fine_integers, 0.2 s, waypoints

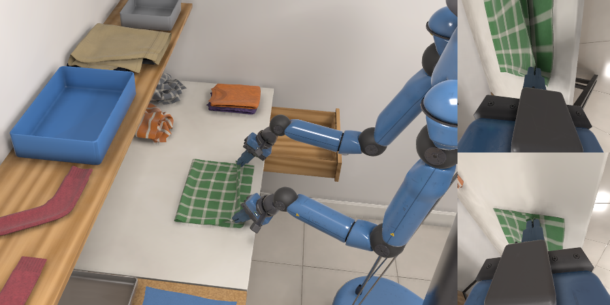R 672 -199 787, 58 10 -81, -80 -13 -59, 2. L 601 86 787, 70 -15 -70, -69 15 -71, 2. Base. Camera 263 1355 2083, 22 -76 -62, -95 -30 2
67188,-19933,78737,-19879,16813,-5456,238,60076,8560,78685,-15843,19632,-8224,245,0,0,0

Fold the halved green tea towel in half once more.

66965,-20039,78527,-19878,16829,-5477,0,60024,8643,78509,-15878,19633,-8102,1,-3,-21,5
